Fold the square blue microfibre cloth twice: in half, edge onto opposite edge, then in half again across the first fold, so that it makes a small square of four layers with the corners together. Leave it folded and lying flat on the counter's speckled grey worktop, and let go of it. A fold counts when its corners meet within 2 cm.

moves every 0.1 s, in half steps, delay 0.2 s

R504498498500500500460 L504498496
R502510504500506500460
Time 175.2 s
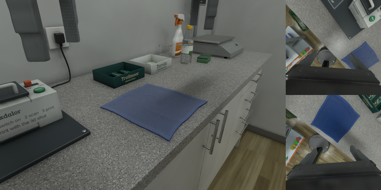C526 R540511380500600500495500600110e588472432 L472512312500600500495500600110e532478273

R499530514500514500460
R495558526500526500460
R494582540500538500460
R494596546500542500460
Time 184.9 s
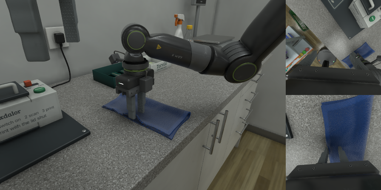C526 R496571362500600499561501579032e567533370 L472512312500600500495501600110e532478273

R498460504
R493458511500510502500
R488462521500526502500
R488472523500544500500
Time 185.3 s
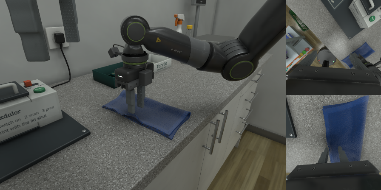C526 R495564363500600499562501578032e565531373 L472512312500600500495500600110e532478273

R488484519500556500500
R490492517500562498500
R488492519500566498500
R486494523502566500500
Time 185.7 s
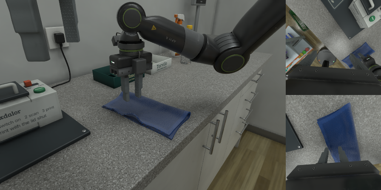C526 R492560368499600499585501552032e562528378 L472513312500600499495501600110e532478273

R485496527502564500500
R485498527500566500500
R483498527500566500500
R484498525502564500500
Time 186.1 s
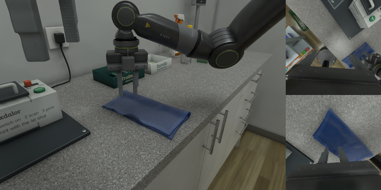C526 R489559374500600499600500505032e559524381 L472512312500600500495500600110e532478273

R488498521502564500500
R486500525502562500500
R481504532500554500500
R476508540500538500500
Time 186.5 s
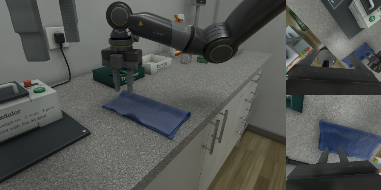C526 R485559380500600500590500457032e556521383 L472513312500600500495500600110e532478273

R471514545
R478512536
R490504515502500502500
hold
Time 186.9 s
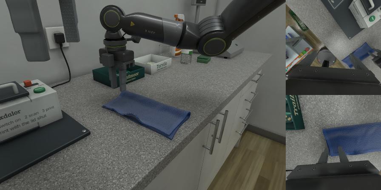C526 R479562389501600500578499437032e551516386 L472513312500600500495501600110e532478273

R504496496
hold
hold
R502510498
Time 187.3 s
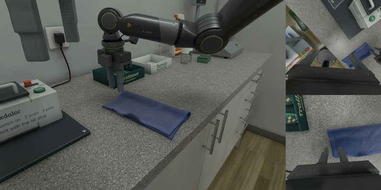C526 R478563390500600500578500437032e551516386 L472512312500600500495500600110e532478273

R502524498
R502534498500498500500
R502536498
R502530498
